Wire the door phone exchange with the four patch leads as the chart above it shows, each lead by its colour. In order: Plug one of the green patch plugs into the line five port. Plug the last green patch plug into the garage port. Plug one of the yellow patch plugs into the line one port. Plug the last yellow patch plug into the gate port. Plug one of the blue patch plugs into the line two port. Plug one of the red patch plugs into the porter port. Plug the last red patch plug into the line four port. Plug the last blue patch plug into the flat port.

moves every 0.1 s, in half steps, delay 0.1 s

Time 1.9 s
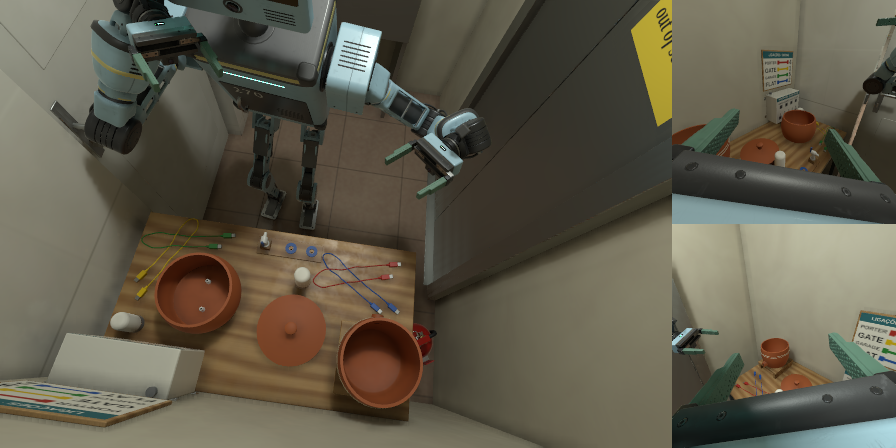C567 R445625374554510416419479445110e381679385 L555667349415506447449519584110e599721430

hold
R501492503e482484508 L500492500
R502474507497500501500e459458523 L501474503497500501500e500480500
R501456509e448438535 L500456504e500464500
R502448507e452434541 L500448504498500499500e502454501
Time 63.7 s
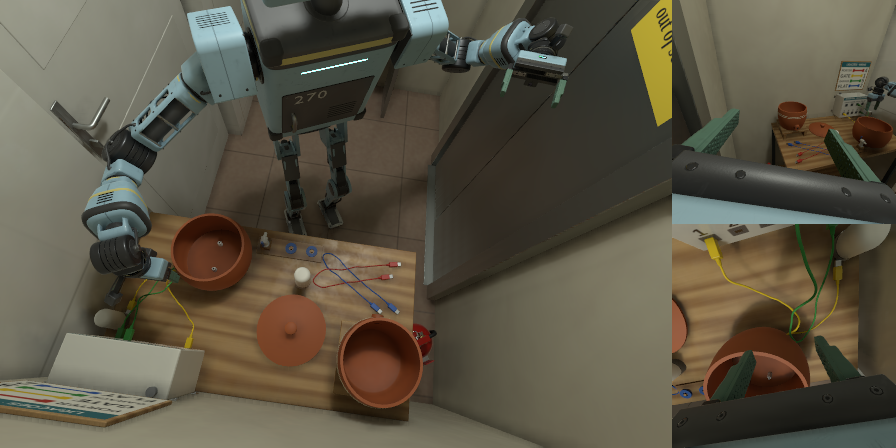C567 R402729304500600501401500515076e387695377 L635654399459506409411519541110e626706493

hold
R500500500
hold
R497500501498500499460
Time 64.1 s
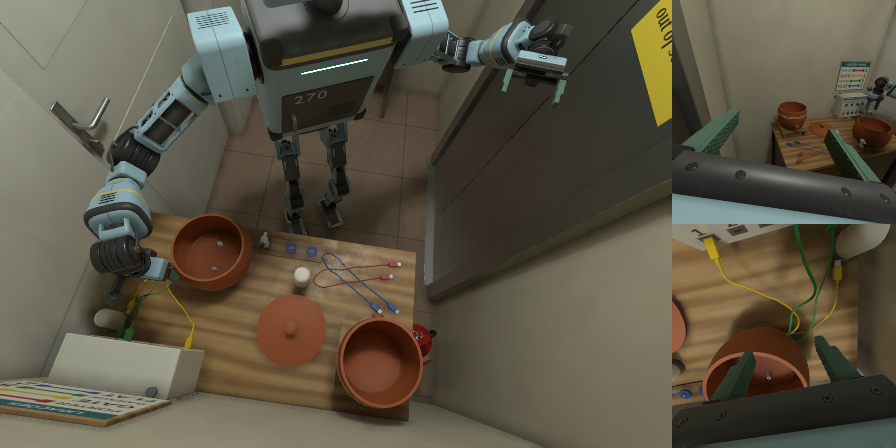C567 R402729304500600501401500515076e387695377 L635653399459506409411520541110e626706493

R475506499491502501460e475484525
R447516499481502504460e458476546
R423522500473502504500e458488563
R408524499468502505500e469508574
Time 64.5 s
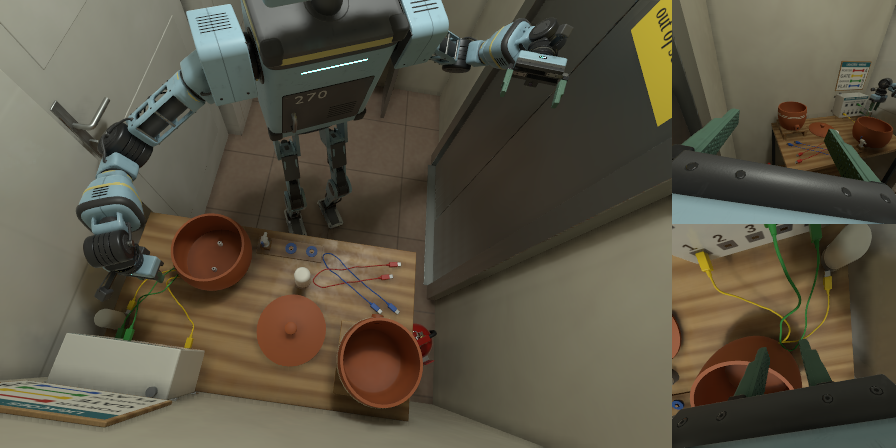C567 R392732304498599488401500516028e380692386 L635654399459506409411519541110e626706493

R403526495466504506500
R408532494463504507500
R418544490465504508500
R433558485465506508500
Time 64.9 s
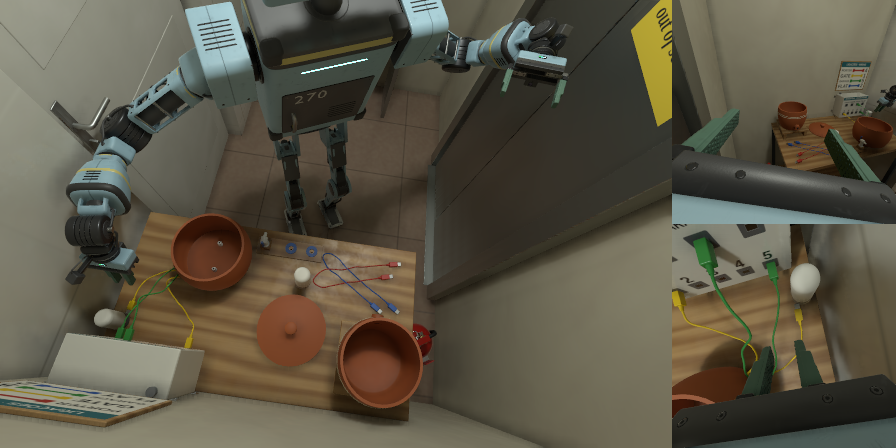C567 R370741302492591459402500519028e378699400 L635654399459506409411519541110e626706493

R456574476467506507500
R474584473469506507500
R489570474474504505500
R496552481481502504500
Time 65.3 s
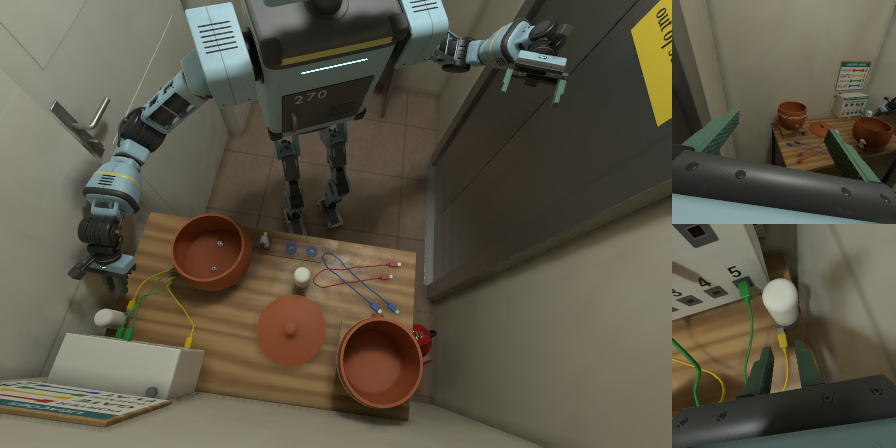C567 R364755297487581443402500522028e384709405 L635654399459506409411519541110e626706493

R500528489
hold
R503502499
hold
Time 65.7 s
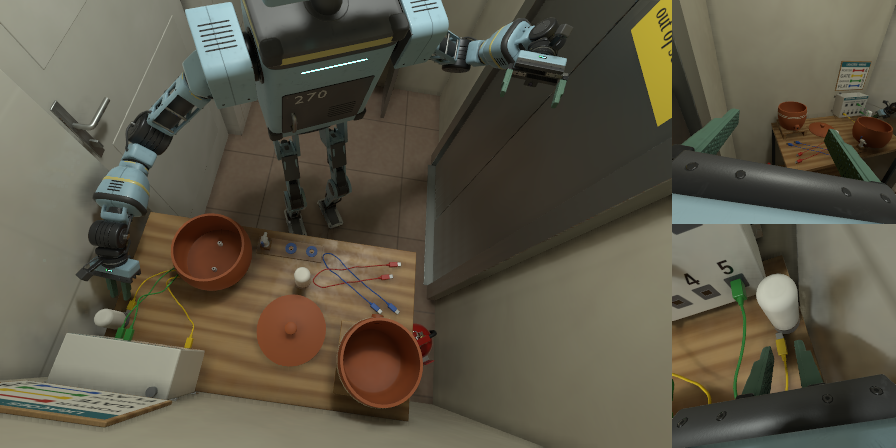C567 R364759296487579440402500522028e386711405 L635653399459506409411520541110e626706493

hold
hold
R504516489497500501500
R507534477
R505548476497502501500
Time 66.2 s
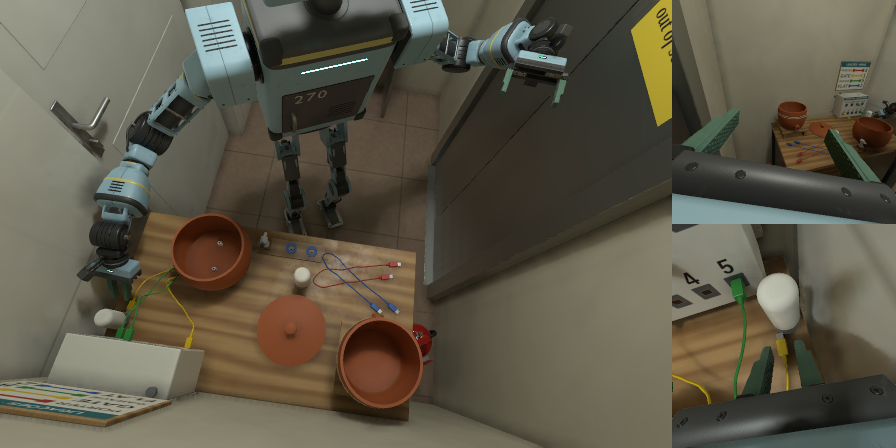C567 R365763294486578439402500522028e388712403 L635654399459506409411520541110e626706493

R503550482e527520476
R501544492e521518485
R501532498e514510491
R500520500
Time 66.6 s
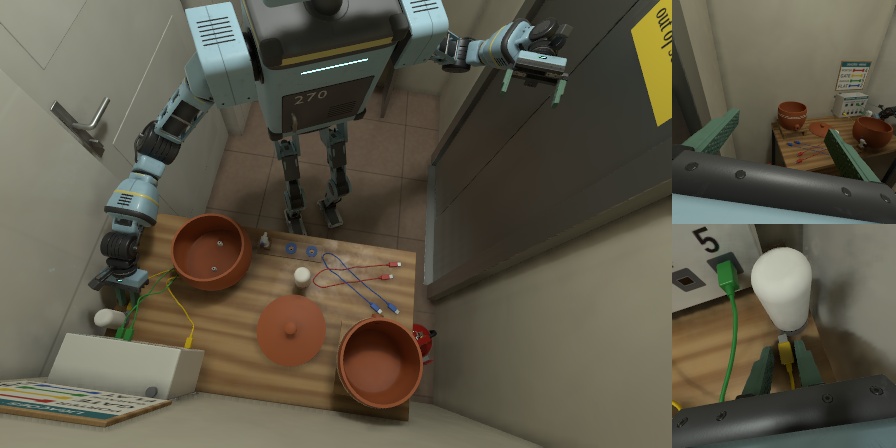C567 R365771291485578439403500523028e392716399 L635654399459506409411519541110e626706493

R500510500
R499508502
R500504500500500500472
hold
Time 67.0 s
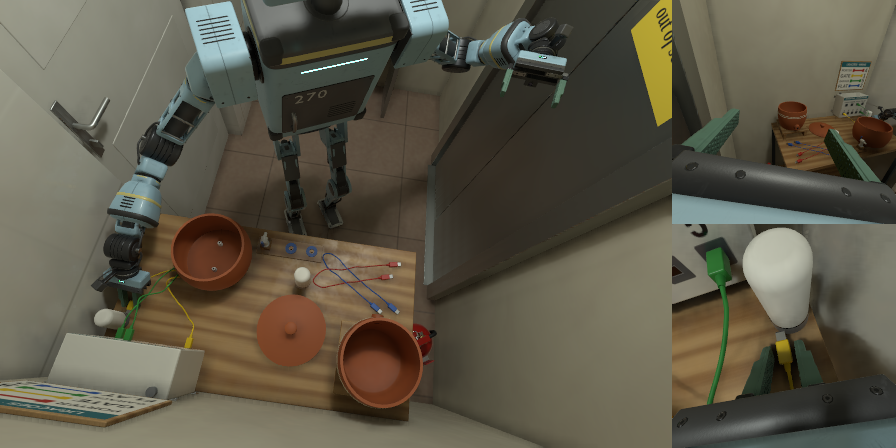C567 R365773291485577438403500523027e393716399 L635654399459506409411519541110e626706493

hold
hold
R500500500
R500476504
R500446511
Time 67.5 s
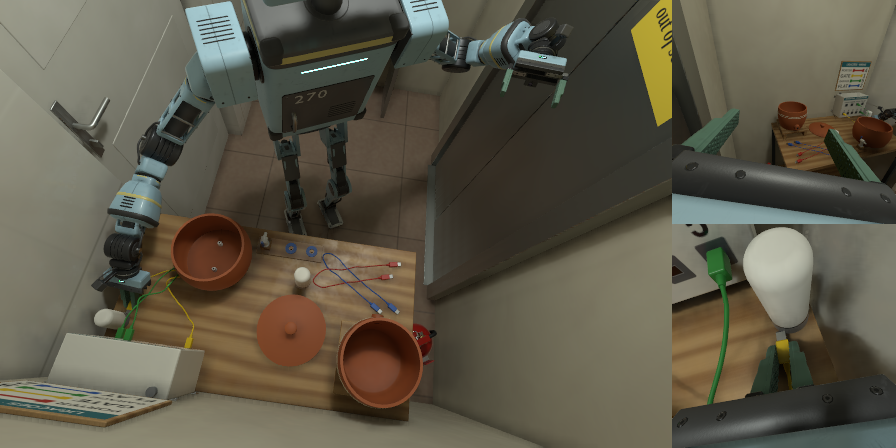C567 R366773291485578439403500523015e392715400 L635654399459506409411519541110e626706493

R501420515500498500500
R502406518
R502400518
R505402519501498498500
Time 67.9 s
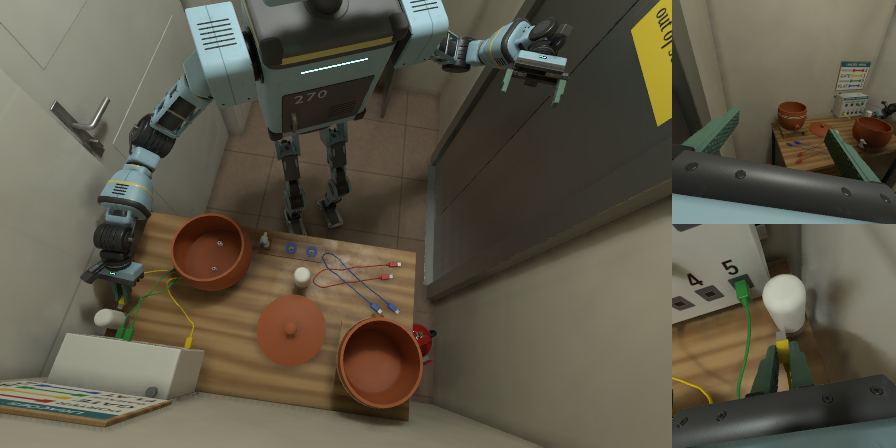C567 R366752295486577438402499522015e385710406 L635653399459506409411520541110e626706493

R515404521
R526406521500496500500e483482517
R543416521500496500500e491490512
R562430518500496500500
